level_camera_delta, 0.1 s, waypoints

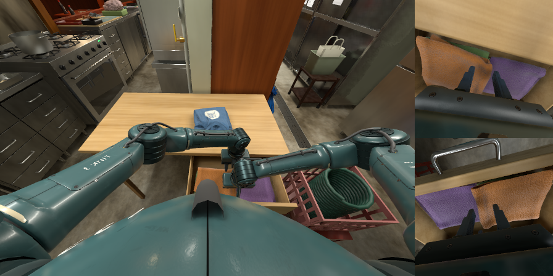R 112 581 236, 0 98 20, -100 0 0, 40. L 113 581 318, 0 100 -3, 100 0 0, 40. Base. Head 0 49. Camera 1345, 0 75 66, 100 0 0

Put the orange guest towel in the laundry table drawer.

R502460499500500500500 L499461500500500500500 B500500500 E504499
